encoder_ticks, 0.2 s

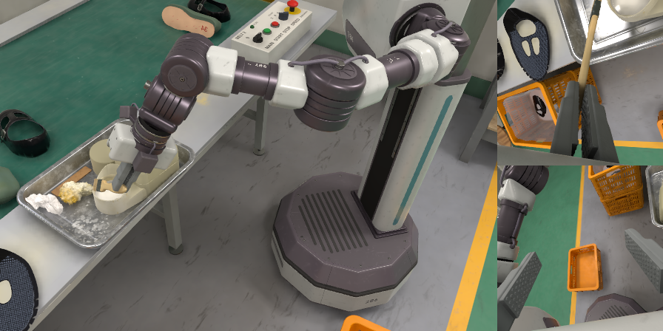R joints 119 39 -51 144 -63 12 -6, 330 23 416, 31 79 -53, 81 -51 -29, 104. L joints 100 32 -90 56 -72 -10 -153, 750 305 174, 51 3 -86, -86 -7 -51, 6. Torso joints 592. Camera 678 919 842, -20 -67 -72, -97 25 4
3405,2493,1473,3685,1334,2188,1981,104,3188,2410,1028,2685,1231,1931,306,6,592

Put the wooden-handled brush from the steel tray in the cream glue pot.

3405,2493,1473,3684,1334,2190,1981,104,3230,2415,963,2774,1230,1930,310,1,592
